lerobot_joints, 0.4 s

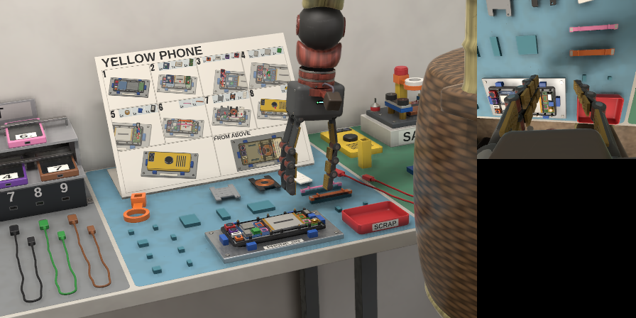R joints -6 26 52 90 37 11 -18, 487 83 871, 3 12 -99, -20 -97 -12, 64. Torso joints 410. Base. Camera -623 825 1386, 83 -45 -33, -50 -87 -7
{"j1.pos": -6.2, "j2.pos": 26.3, "j3.pos": 52.1, "j4.pos": 90.2, "j5.pos": 36.9, "j6.pos": 11.1, "j7.pos": -18.3, "grip.pos": 49, "t1.pos": 409.8, "forward.pos": 0.0, "left.pos": 0.0, "turn_left.pos": 0.0}

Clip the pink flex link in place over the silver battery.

{"j1.pos": -1.0, "j2.pos": 40.3, "j3.pos": 32.1, "j4.pos": 93.0, "j5.pos": 8.1, "j6.pos": 13.8, "j7.pos": 4.9, "grip.pos": 52, "t1.pos": 409.8, "forward.pos": 0.0, "left.pos": 0.0, "turn_left.pos": 0.0}
